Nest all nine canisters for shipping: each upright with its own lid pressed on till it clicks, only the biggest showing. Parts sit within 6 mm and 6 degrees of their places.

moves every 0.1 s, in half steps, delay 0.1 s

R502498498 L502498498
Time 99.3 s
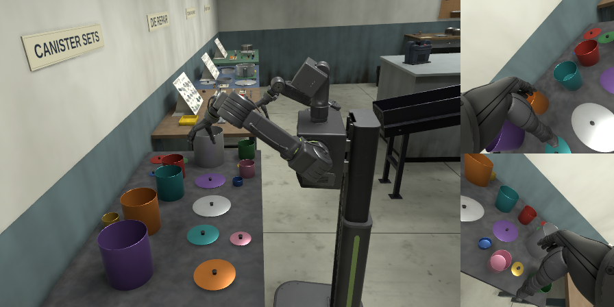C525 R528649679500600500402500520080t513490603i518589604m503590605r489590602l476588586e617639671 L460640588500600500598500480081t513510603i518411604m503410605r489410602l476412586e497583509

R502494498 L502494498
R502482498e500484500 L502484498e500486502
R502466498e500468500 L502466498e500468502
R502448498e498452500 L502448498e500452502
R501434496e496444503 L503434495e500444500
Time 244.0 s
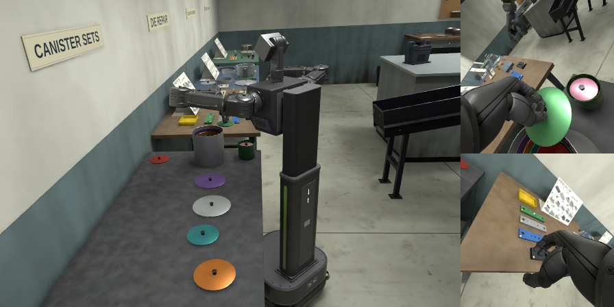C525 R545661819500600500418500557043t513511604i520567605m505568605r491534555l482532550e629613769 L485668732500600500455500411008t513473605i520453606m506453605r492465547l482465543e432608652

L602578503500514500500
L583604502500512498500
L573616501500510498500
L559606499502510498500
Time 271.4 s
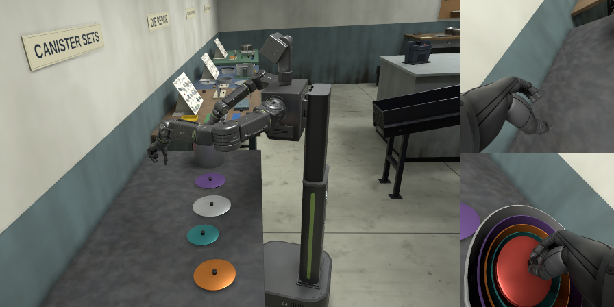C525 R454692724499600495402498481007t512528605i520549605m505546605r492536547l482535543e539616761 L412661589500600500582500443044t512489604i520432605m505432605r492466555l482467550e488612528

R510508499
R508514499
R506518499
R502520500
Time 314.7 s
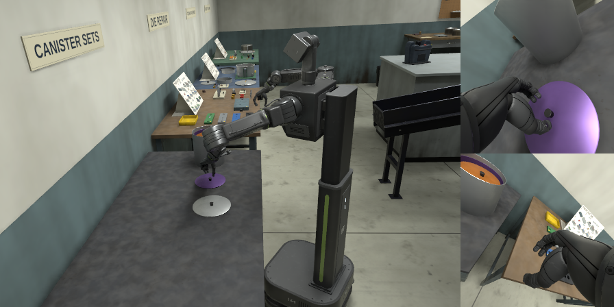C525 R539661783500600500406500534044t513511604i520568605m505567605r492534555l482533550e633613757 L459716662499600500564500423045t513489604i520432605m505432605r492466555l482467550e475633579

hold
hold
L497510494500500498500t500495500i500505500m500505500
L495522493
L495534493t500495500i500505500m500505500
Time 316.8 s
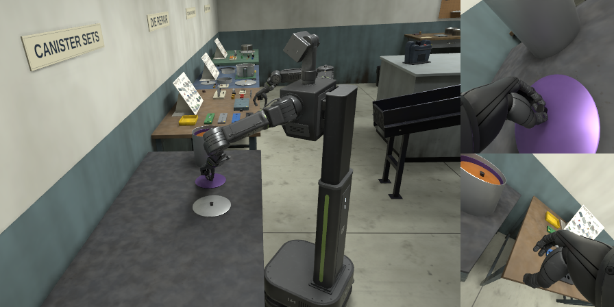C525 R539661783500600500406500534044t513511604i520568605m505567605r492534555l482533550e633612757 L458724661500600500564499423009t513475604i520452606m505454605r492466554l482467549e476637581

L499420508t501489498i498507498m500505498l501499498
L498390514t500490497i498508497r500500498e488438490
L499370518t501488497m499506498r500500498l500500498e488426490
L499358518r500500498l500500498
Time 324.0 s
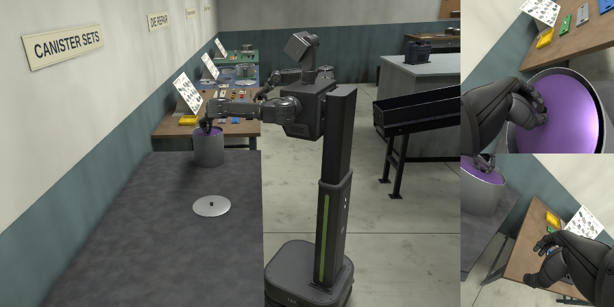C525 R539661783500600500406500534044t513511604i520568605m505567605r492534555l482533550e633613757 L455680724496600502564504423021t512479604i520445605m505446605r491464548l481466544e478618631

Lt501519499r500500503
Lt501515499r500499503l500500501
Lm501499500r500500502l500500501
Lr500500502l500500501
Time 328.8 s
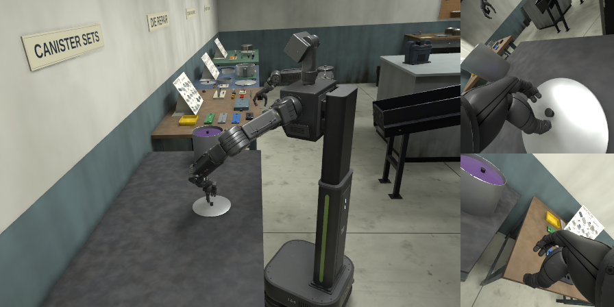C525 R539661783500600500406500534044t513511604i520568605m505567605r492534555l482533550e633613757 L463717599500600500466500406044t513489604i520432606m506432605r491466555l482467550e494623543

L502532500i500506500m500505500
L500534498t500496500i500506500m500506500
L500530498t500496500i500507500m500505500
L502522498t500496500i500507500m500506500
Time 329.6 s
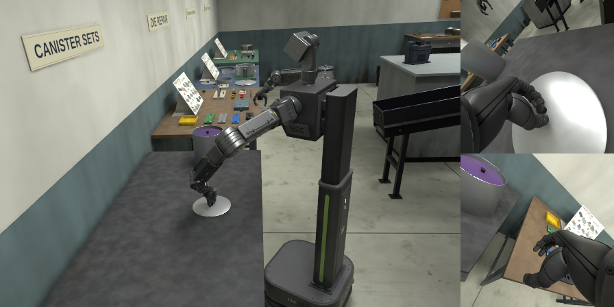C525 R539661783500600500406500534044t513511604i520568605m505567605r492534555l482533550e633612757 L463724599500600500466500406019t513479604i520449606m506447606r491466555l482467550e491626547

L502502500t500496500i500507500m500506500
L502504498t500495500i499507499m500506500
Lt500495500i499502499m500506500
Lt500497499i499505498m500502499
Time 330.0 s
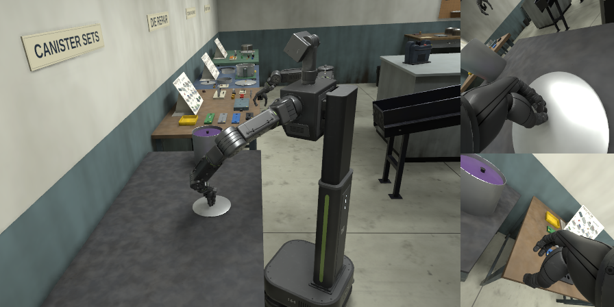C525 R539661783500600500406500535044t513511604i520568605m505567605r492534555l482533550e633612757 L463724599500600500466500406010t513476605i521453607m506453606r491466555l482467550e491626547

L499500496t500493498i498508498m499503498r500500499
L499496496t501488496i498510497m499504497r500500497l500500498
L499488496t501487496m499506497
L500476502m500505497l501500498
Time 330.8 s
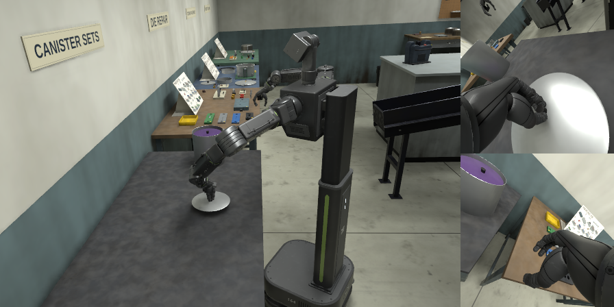C525 R539661783500600500406500534044t513511604i520568605m505567605r492534555l482533550e633612757 L462718604500600500468500405008t512475604i521455606m505454605r491466551l482466546e492624546

L489414615500486500500
L489410619500486500500
L489410619500486500500r500499498l500500498
L490410621502486500500e461478548
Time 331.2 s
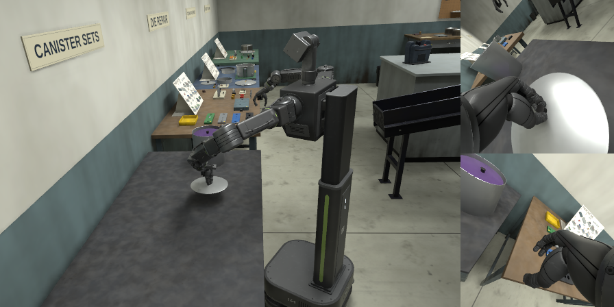C525 R539661783500600500406500534044t513511604i520568605m505567605r492534555l482533550e633612757 L460705622500600499475499403008t512475604i521455606m506454605r492466550l482466545e489622549

L490410621502486500500
L490410621502486500500
L489410619500486500500r500499499l500499500
L489410619500486500500
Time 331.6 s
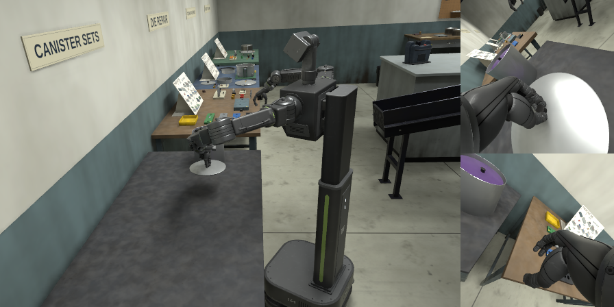C525 R539661783500600500406500534044t513511604i520568605m505567605r492534555l482533550e633612757 L458691642501600500482500402008t512475604i521455606m506454605r492465548l482466543e483618557

L491410619500486502500e460458585
L491412619502486502500
L490414621502486502500
L490422623502484500500
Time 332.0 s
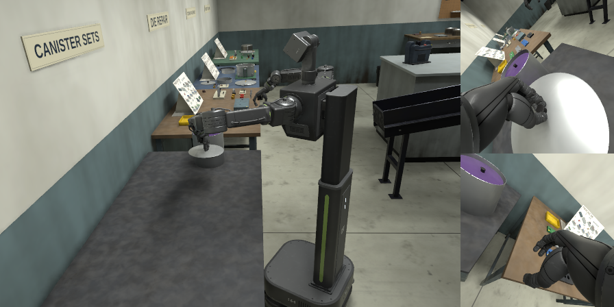C525 R539661783500600500406500535044t513511604i520568605m505567605r492534555l482533550e633612757 L457677661501600499490499401008t512475604i521455606m506454605r492464547l482465543e476612570

L489442629500484500500
L488464637500484502500e481476628
L487484643500484502500e487486643
L487494645502482502500e497492644
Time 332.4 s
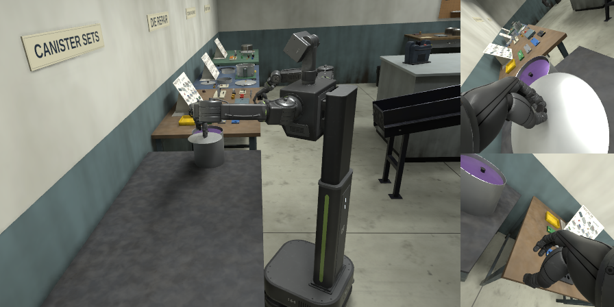C525 R539661783500600500406500535044t513511604i520568605m505567605r492534555l482533550e633612757 L454668683501600499499499400008t512475604i521455606m506454605r492464547l482465543e472607587

L487498645502482502500e506504651
L487498645502482502500e518512651
L487500645502482502500t503487496m499504498e531520655
L489502641502482502500
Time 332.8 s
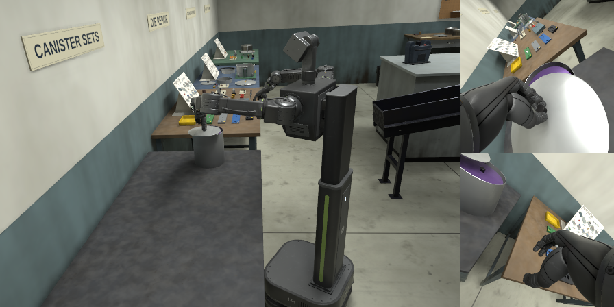C525 R539661783500600500406500535044t513511604i520568605m505567605r492534555l482533550e633612757 L452668707501600499508499400008t512475604i521455606m505454605r492464547l482465543e472606611

L490502621502484502500
L494502594502488502500
L496502555
L498502525
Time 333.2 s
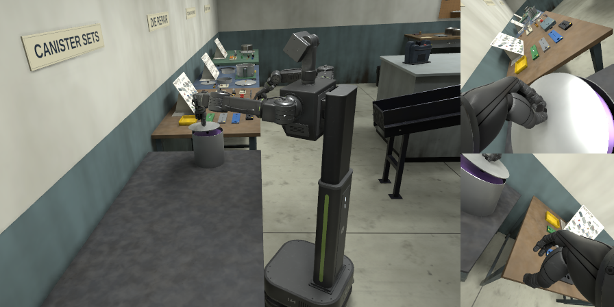C525 R539661783500600500406500535044t513511604i520568605m505567605r492534555l482533550e633612757 L451668726502600499516499401007t513474604i521455606m505454605r492464547l482465543e479611633

Li497510496
hold
L501498496500500502500
hold
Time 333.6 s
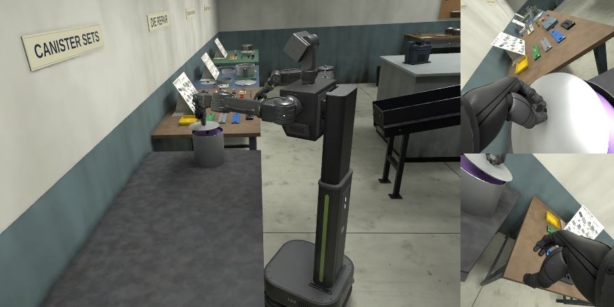C525 R539661783500600500406500534044t513511604i520568605m505567605r492534555l482533550e633612757 L450669728501600500517500401007t513474604i521455606m505454605r492464547l482465543e481613637

hold
hold
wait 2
L501496492
hold
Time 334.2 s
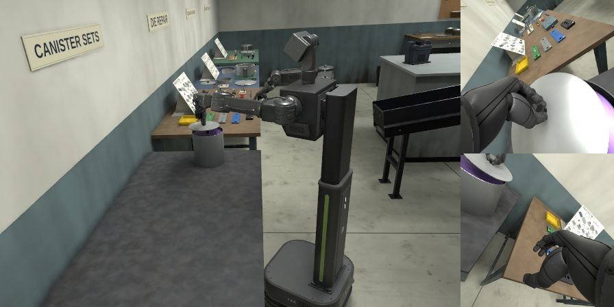C525 R539661783500600500406500534044t513511604i520568605m505567605r492534555l482533550e633612757 L450669728500600500517500401007t513474604i521455606m505454605r492464547l482465543e481613637

hold
hold
hold
L512504486
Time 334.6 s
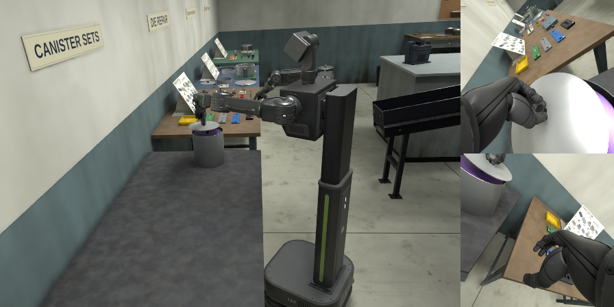C525 R539661783500600500406500534044t513511604i520568605m505567605r492534555l482533550e633612757 L450669728500600500517500401007t513474604i521455606m505454605r492464547l482465543e481612637

L521510479500500498500
L528516470
L530516469
L523514476
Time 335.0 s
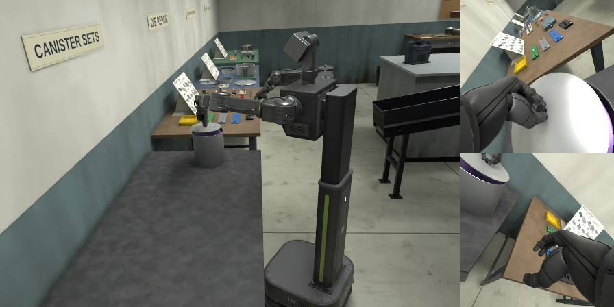C525 R539661783500600500406500534044t513511604i520568605m505567605r492534555l482533550e633612757 L453671725501600500517500401007t513474604i521455606m505454605r492464547l482465543e479611634

L514508486
L507508493
L502508498
L500506502
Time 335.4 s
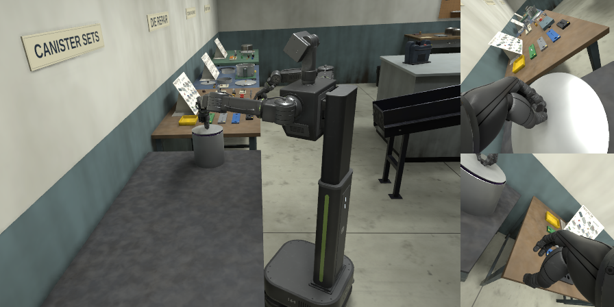C525 R539661783500600500406500534044t513511604i520568605m505567605r492534555l482533550e633612757 L455673723501600500517499401007t513474604i521455606m505454605r492464547l482465543e478611631

L499502506m500503499
L501502506504500499500
L502504502
L501504496506500501500
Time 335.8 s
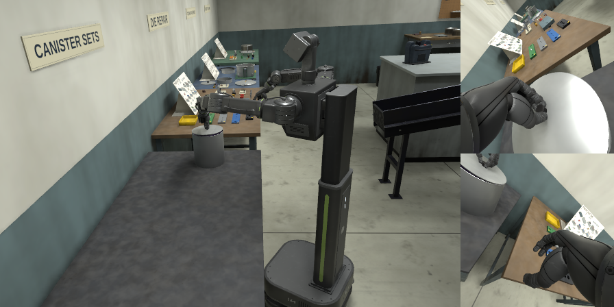C525 R539661783500600500406500534044t513511604i520568605m505567605r492534555l482533550e633612757 L455674725501600500517500401008t513475604i521455606m505454605r492464547l482465543e478612632

L503504493506500501500
L503504492506500501500
L503504492
L501506494
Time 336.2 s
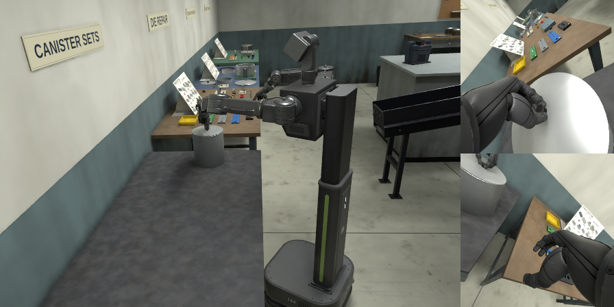C525 R539661783500600500406500534044t513511604i520568605m505567605r492534555l482533550e633612757 L455675724501600503517503402007t513475604i521455606m505454605r492464547l482465543e478613630

L501510494
L501514496
L501518496
hold
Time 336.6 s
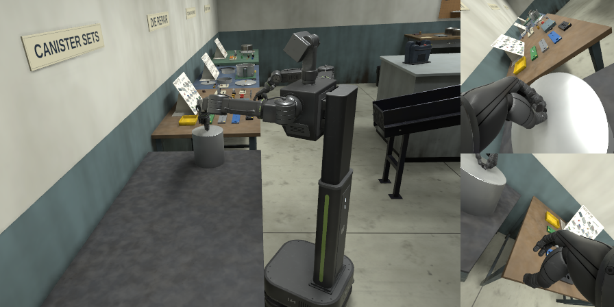C525 R539661783500600500406500535044t513511604i520568605m505567605r492534555l482533550e633612757 L455675724501600504517504402007t512474604i521455606m505454605r492464547l482465543e477613630

L501518496
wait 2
L501508496t503483495i496513495m500506497e503498506
L501500496t502483495i497512496m500508496
L501496496
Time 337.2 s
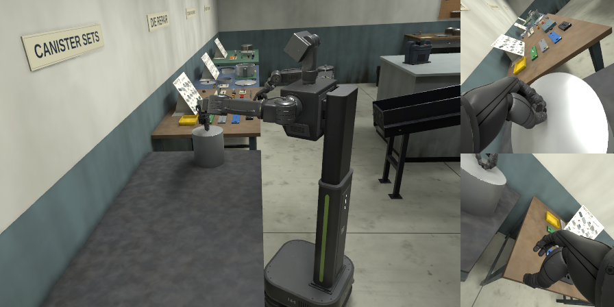C525 R539661783500600500406500534044t513511604i520568605m505567605r492534555l482533550e633612757 L455675724501600504517504402007t512474604i521455606m505454605r492464547l482465543e478614630

L501494496t502483494
hold
hold
hold
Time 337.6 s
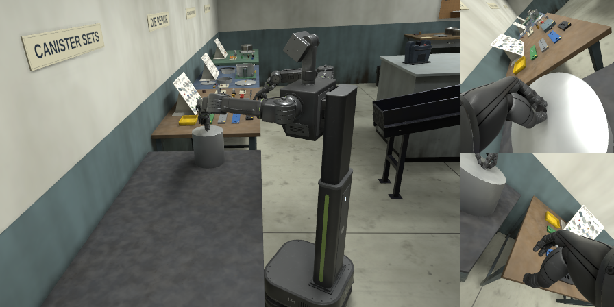C525 R539661783500600500406500535044t513511604i520568605m505567605r492534555l482533550e633612757 L455675724501600504517503402006t512474604i523456606m505454605r492464547l482465543e478612630

L501496496
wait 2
L501498496t501491497i497505498m500504498
Lt500501500i500499500m500501500
Lm500499500
Lt500501500i500499501m500498500
Lt500501500i500498501m500497500
Lt500502500i500497501m500497500
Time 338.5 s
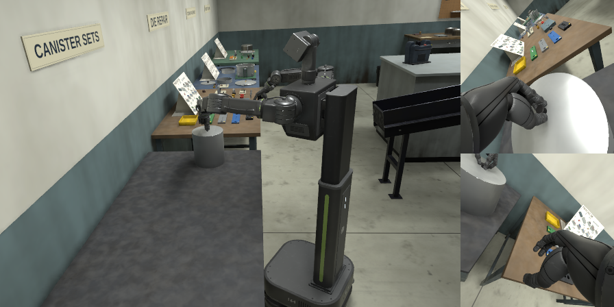C525 R539661783500600500406500534044t513511604i520568605m505567605r492534555l482533550e633612757 L455675724501600504517504402011t512476604i523454607m505452606r492464547l482465543e478612630

Lt501508500i498490499m500490500r500500501l500500501
Lt501512500i496478497m500487500r500502505l501502504
Lt501515500i498478497m500484500l500501503
Lt500510500i498485498r500501503
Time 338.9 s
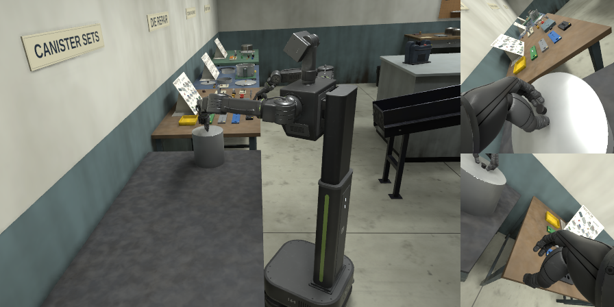C525 R539661783500600500406500534044t513511604i520568605m505567605r492534555l482533550e633612757 L455675724501600504517504402032t513485604i520440606m505441606r492466550l482466545e478612630

Lt500504500i500496500r500500502l500500501
Lr500500502l500500502
Lr500501502
Lr500500502
Lr500500502l500500501
L501498496t500499500l501501502
L501492496
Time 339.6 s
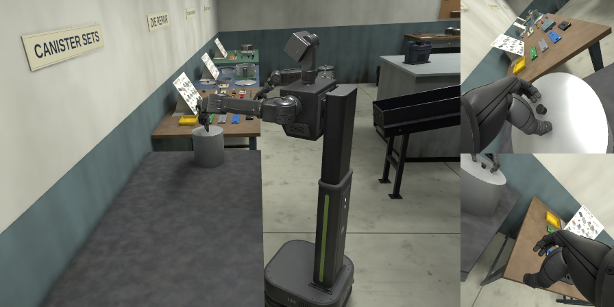C525 R539661783500600500406500534044t513511604i520568605m505567605r492534555l482533550e633612757 L455675724501600504517504402047t513491604i520432605m505433606r492466555l481466548e478612630

L501484496
L503470495t500499500
L507456493t500498500
L522446483
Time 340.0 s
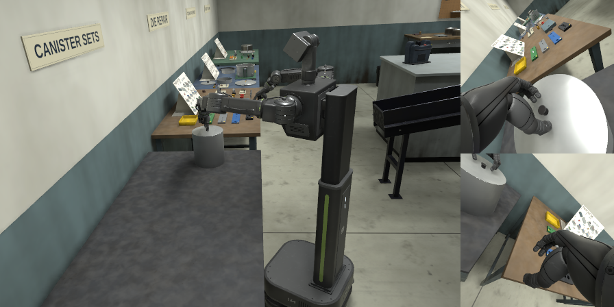C525 R539661783500600500406500534044t513511604i520568605m505567605r492534555l482533550e633612757 L455673724501600504517504402046t513490604i520432605m505433606r492466556l482467550e477611629

L546448467
L571454449e494422448
L595462431
L610468421
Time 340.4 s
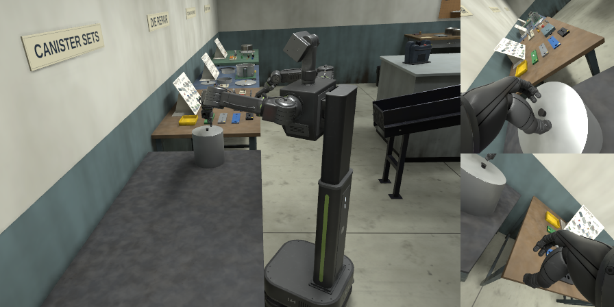C525 R539661783500600500406500534044t513511604i520568605m505567605r492534555l482533550e633612757 L462665719500600504517504402044t513489604i520432605m505433606r492466556l482467550e476603624

L617472416
L608476421e504446443
L592480436e501470451
L564486454e497490464
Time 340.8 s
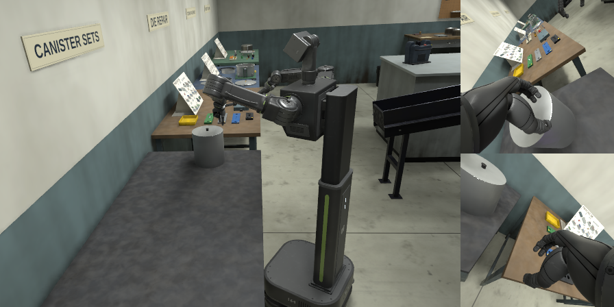C525 R539661783500600500406500534044t513511604i520568605m505567605r492534555l482533550e633612757 L480660707500600505517504402044t513489604i520432605m505433606r492466556l482467550e477589614

L536492472e499496482
hold
hold
hold
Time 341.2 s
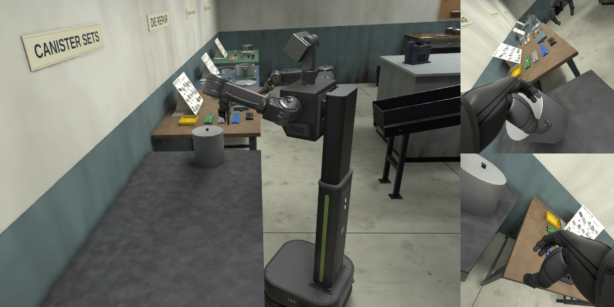C525 R539661783500600500406500534044t513511604i520568605m505567605r492534555l482533550e633613757 L486659703501600504517504402044t513489604i520432605m505433606r492466556l482467550e477587609

hold
hold
hold
L502500498
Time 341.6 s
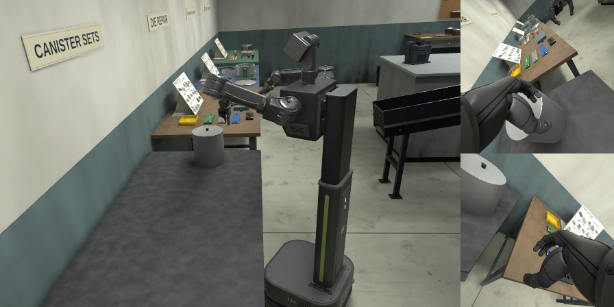C525 R539661783500600500406500534044t513511604i520568605m505567605r492534555l482533550e633613757 L486659703501600504517504402044t513489604i520432605m505433606r492466556l482467550e477587609

hold
hold
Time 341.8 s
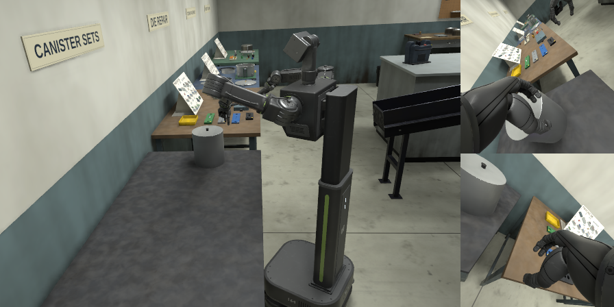C525 R539661783500600500406500534044t513511604i520568605m505567605r492534555l482533550e633613757 L486659703501600504517504402044t513489604i520432605m505433606r492466556l482467550e477587609

L500500498
hold
hold
hold
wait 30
done
